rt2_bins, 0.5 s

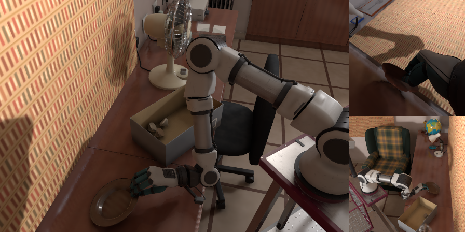R 741 -394 782, 81 -30 -51, 50 -11 86, 0, tips 16 37 123, 20 50 124, 6 49 124, -12 48 121. Camera 924 116 1585, -40 -62 -67, -85 52 1

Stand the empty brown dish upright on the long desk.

0 123 130 107 138 148 123 255 129 128 128 128 128 128 128 128 128 128 127 128
